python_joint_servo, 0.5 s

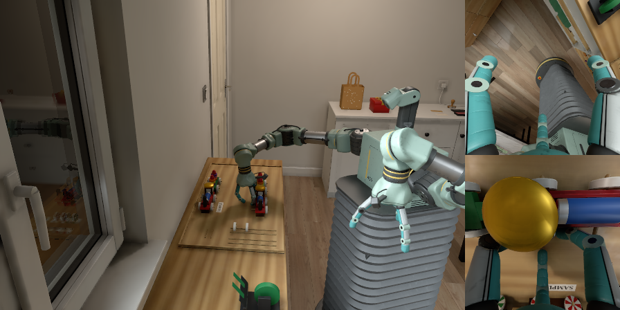R joints 79 54 -86 83 -125 109 133, 504 -373 812, -13 5 -99, 75 65 -7, 43, tips 0 -31 147, 27 17 147, -22 13 145. L joints 148 66 -117 105 -116 142 -48, 364 399 1131, 0 0 -100, 85 -52 0, 142, tips 0 82 147, 71 -41 147, -71 -41 147. Torso joints 295. Base. Camera 965 1107 1697, -23 -89 -39, -97 25 0
right.servo_j([1.383, 0.939, -1.499, 1.446, -2.178, 1.907, 2.320])
right.gripper.move(0.043)
right.move_thumb(0.000, -0.031, 0.147)
right.move_index(0.027, 0.017, 0.147)
right.move_middle(-0.022, 0.013, 0.145)
left.servo_j([2.588, 1.149, -2.047, 1.834, -2.033, 2.476, -0.838])
left.gripper.move(0.142)
left.move_thumb(0.000, 0.082, 0.147)
left.move_index(0.071, -0.041, 0.147)
left.move_middle(-0.071, -0.041, 0.147)
torso.move(0.295)
base.move(0.000, 0.000, 0.000)

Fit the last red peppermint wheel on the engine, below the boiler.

right.servo_j([1.396, 0.911, -1.516, 1.384, -2.170, 1.924, 2.262])
right.gripper.move(0.055)
right.move_thumb(0.000, -0.036, 0.147)
right.move_index(0.031, 0.018, 0.147)
right.move_middle(-0.031, 0.018, 0.146)
